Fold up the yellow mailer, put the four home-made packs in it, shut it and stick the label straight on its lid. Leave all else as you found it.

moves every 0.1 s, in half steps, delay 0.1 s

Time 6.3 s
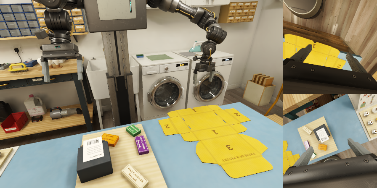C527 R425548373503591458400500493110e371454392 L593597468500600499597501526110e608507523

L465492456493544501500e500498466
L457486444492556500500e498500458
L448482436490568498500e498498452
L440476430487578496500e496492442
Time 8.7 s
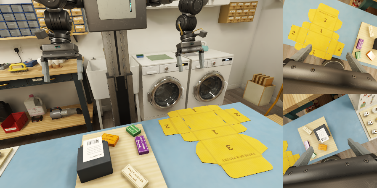C527 R425548373503591458400500493110e372453392 L558558419512593465405500468110e598465467

hold
hold
hold
hold
R500506500e499506501 L500506500e499506499
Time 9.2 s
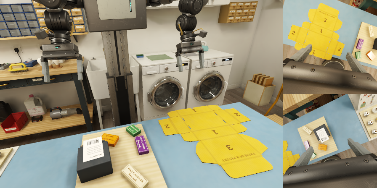C527 R424548373503591458400500493110e372453392 L558558419512593465405500468110e598465467

R500518500e499518501 L500518500e499518499
R500530500e500532500 L500532500e500532500
R500540500e500540500 L500542500e500540500
R500552500e501550499 L500552500e500550500
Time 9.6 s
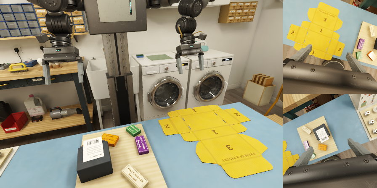C527 R425553373503591458400500493110e372460392 L558563419512593465405500468110e598471467

R500554500e501552499 L500552500e500552500
R500550500e500550500 L500550500e500550500
R500544500e500546500 L500544500e500546500
R499546501e500546500 L500546503e500548500
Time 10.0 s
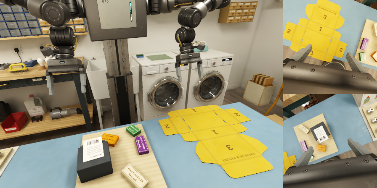C527 R425564373503591458400500493110e372470391 L558574419512593465405500468110e598481467

R499546501e500546500 L500546503e500546500
R500546500e500548500 L500548500e500546500
R500544500e500544500 L500544500e500544500
R500546500e500544500 L500544500e500546500
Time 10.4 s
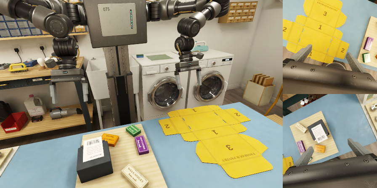C527 R425574373503591458400500493110e372480391 L558584419512593464405500468110e598491467

R500542500e500544500 L500542500e500544500
R500544500e500546500 L500544500e500544500
R500542500e500544500 L500544500e500544500
R500540500e500540500 L500540500e500540500
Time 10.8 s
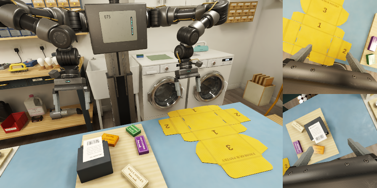C527 R424583373503591458400500493110e372489391 L558593419512593465405500468110e598501467

R500532500e499532501 L500530500e500534500
R499520501e499524501 L500520500e500524500
Re499512501
hold
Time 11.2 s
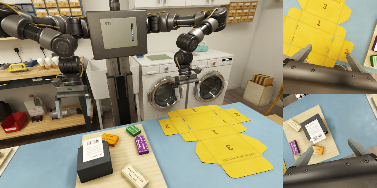C527 R424589373503591458400500493110e371494392 L558599419512593465405500468110e598506467

hold
hold
hold
B500500501
B500500506
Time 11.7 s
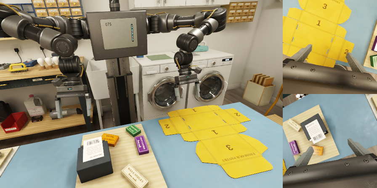C527 R424589373503591458400500493110e371494392 L558599419512593465405500468110e598506467

B500500514
B500500524
R504500501 L503502503 B500500532
B500500540
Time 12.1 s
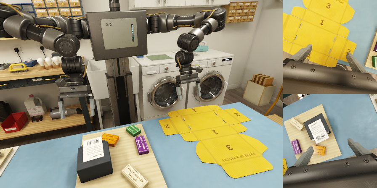C527 R432589372505591458401500488110e380494387 L562599424514593465407500463110e601506476

R503500500 L503500503 B500500548
B500500555
R501500501 B500500562
B500500567
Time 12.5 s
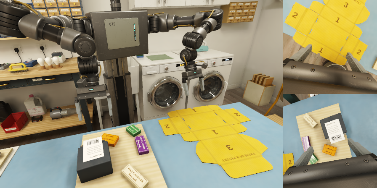C527 R455589370511591460404500473110e403495376 L576599442519593468414500449110e606506501

L500500503 B500500572
B500500574
R501500501 B500500578
B500500580
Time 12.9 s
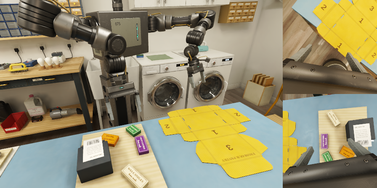C527 R488589374520591463412500453110e436495368 L590599471526593473427500431110e607506536

B500500582
R500498500 L501500501 B500500582
B500500580
B500500578
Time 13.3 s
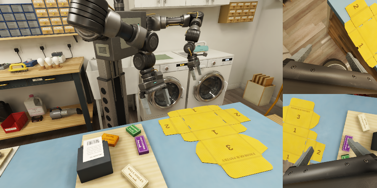C527 R523589386528591469426500432110e474495368 L598599506531593480446500416110e598506573

B500500576
B500500571
L499500499 B500500566
B500500561
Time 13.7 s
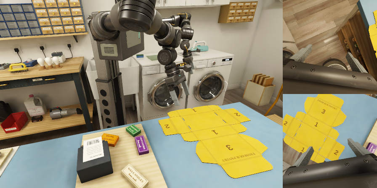C527 R551589405534591476443500418110e507495376 L597599538535593487467500406110e582506603

R499500499 B500500555
B500500547
B500500539
R497500497 L500500497 B500500532
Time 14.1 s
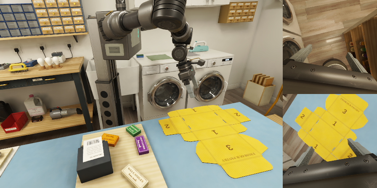C527 R568589422538591482457500410110e527495385 L592599561537593493482500402110e568506621

B500500523
L500498497 B500500514
R497500497 L500498497 B501500506
B508500501
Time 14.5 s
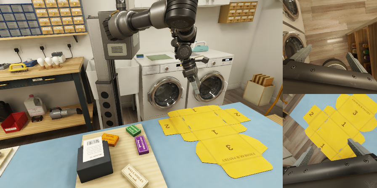C527 R573589429539591484463500407110e534495389 L589599569537593495488500401110e563506626

B522500499
B536500499
B548500499
R511506500 B555500499
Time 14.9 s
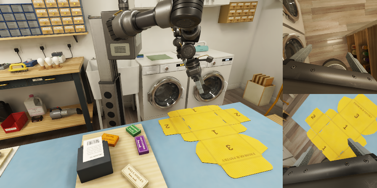C527 R583588427540591484463500407110e547495387 L599598567538593495488500401110e578506624

B556500499
B554500499
B545500499
B534500500
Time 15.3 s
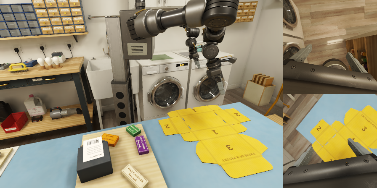C527 R608589424539591484463500407110e570495384 L625599564537593495488500401110e601506621

B520500500
R493496501 B507500498
B499500492
B498500483
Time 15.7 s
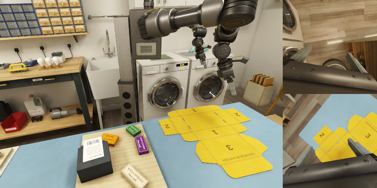C527 R615589423539591484462500407110e574495383 L632599562537593495488500401110e607506620

B500500472
R501504496 L504502496 B500500462
L506504494 B500500454
B500500448
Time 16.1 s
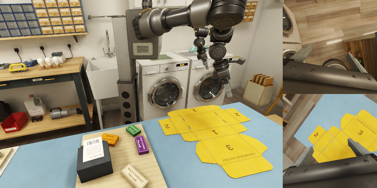C527 R605589412537591480454500411110e559495375 L636599549536593492478500402110e617506607

L496496499 B500500440
B500500434
R499498499 B500500429
B500500424
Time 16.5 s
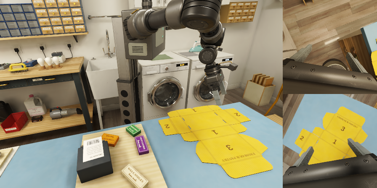C527 R584589393533591474438500422110e530495365 L640599523534593485460500408110e633506581

L500500497 B500500422
B500500420
B500500420
B500500420
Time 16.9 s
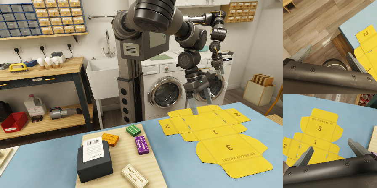C527 R553589376526591467421500439110e493495362 L638599488530593477440500420110e646506546

R500500500 B500500423
B500500426
B500500431
B500500436
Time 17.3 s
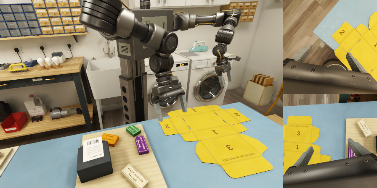C527 R519589366517591462409500459110e459495366 L628599456524593471423500436110e649506511

B500500443
B500500450
R501500501 L501500501 B500500459
R503500500 L503500503 B500500468
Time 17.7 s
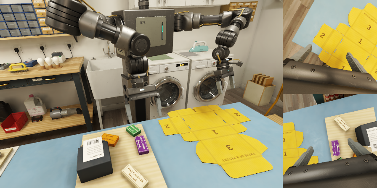C527 R494589365511591459403500474110e436495374 L616599435519593468413500450110e647506488

B500500476
B500500486
R504498501 L501500504
hold
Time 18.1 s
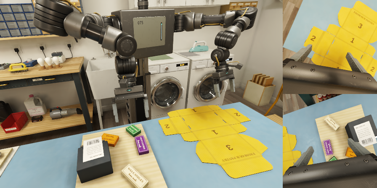C527 R485589365508591459402500480110e430495377 L611599428517593466410500456110e646506481

L501500501
hold
hold
R541526513504500499460 L514536466506510503460
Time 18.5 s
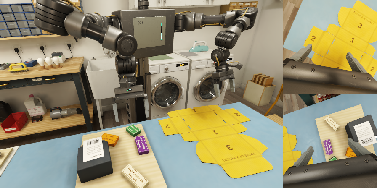C527 R486589365508591459402500480110e431495377 L612599428517593466410500455110e646506481

R583550528508500500500 L532574432511520509500
R609564533511500500500 L546596416514526511500
R611562534511500500500 L550596414513528510500
R603562536511498500500e609544505 L545592417511526509500e455550440
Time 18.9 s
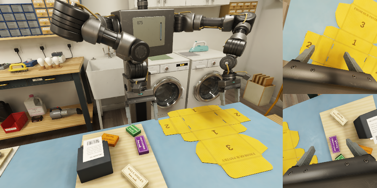C527 R503599371508593464402501480086e452503375 L619614415507596473405498468079e643517477

R597560536510498499500 L535580424511524509500
R599560535510500499500 L520548449507516504500
R602560535510500499500 L509518480
R606558536510498499500
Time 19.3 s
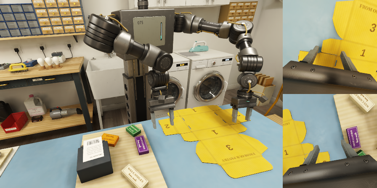C527 R524612378508596472402503480070e474514379 L625627402499598479402495482070e635524467

R603558536510498499500
R602558535510500499500e589550545
R596556532510500499500e584546549
R559534520e552528533
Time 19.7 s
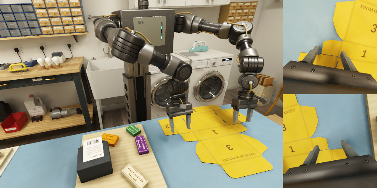C527 R546624386509597479402504480070e492525388 L625627402499598479402495482070e635524467

R520512506
hold
hold
R497500500
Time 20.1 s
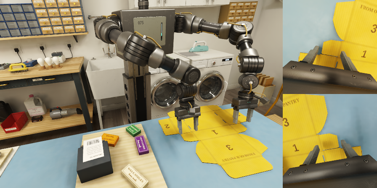C527 R551627388509598481402505480070e495526390 L625627402499598479402495482070e635524467

R500500500
L501502501
L501502501
hold
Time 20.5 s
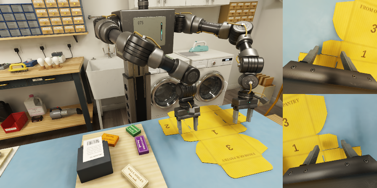C527 R551628388509598481402505480070e495526390 L625628402499598479402495482070e635524467

hold
hold
hold
R501524501 L497526500
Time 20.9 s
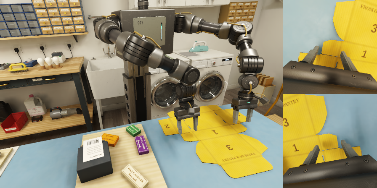C527 R551627388509598481402505480070e495526390 L625628402499598479402495482070e635524467

R503546500 L494548500
R504546501 L494544500
R506524500 L494522497
R511508503 L490510498
